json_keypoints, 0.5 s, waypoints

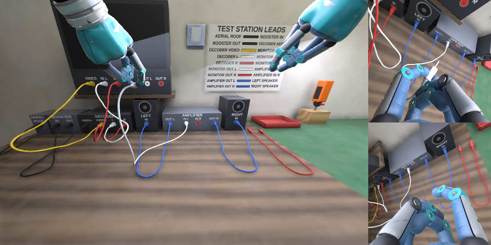R 491 -227 1083, 60 26 -76, -69 -30 -65, 0, tips 0 18 96, 15 0 123, 0 -16 68, -15 0 123. L 481 123 1046, 63 -17 -76, 74 -20 65, 0, tips 0 -18 96, 10 0 122, 0 16 68, -10 0 122. Base. Head 0 20. Camera 169 1 1059, 94 0 -34, 0 -100 0
{"right": {"points": [419.6, -258.4, 1174.2, 498.4, -223.6, 1090.0, 484.5, -229.6, 1077.0], "thumb": [0.0, 17.9, 95.9], "index": [15.1, 0.0, 122.7], "middle": [0.0, -16.2, 67.7], "ring": [-15.4, 0.0, 123.1]}, "left": {"points": [405.9, 142.9, 1137.6, 488.5, 120.7, 1052.7, 473.8, 124.6, 1039.8], "thumb": [0.0, -17.7, 95.8], "index": [10.1, 0.0, 121.9], "middle": [0.0, 16.5, 67.6], "ring": [-9.8, 0.0, 121.9]}, "base": [0.0, 0.0, 0.000], "head": [0.002, 0.352]}

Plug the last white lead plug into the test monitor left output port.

{"right": {"points": [420.3, -258.9, 1173.7, 499.0, -224.2, 1089.5, 485.1, -230.2, 1076.4], "thumb": [0.0, 23.7, 85.3], "index": [14.6, 0.0, 121.9], "middle": [0.0, -17.2, 77.6], "ring": [-14.7, 0.0, 122.2]}, "left": {"points": [514.7, 143.5, 1138.1, 599.5, 146.8, 1052.6, 584.2, 146.3, 1039.7], "thumb": [0.0, -23.2, 85.0], "index": [-7.8, 0.0, 110.3], "middle": [0.0, 16.7, 77.2], "ring": [7.9, 0.0, 110.3]}, "base": [0.1, 0.0, 0.000]}
